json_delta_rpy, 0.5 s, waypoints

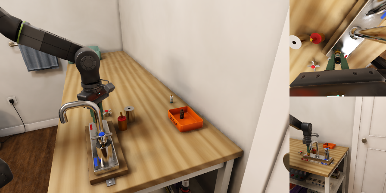R 423 -357 891, 0 0 -100, -100 -6 0, 16. Camera 22 -834 1262, 76 49 -44, 52 -85 -5

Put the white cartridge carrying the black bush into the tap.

{"arm": {"position": {"x": -0.9, "y": 1.0, "z": -13.3}, "rotation": {"roll": -0.1, "pitch": 0.0, "yaw": 0.0}, "grip": 0.00}}
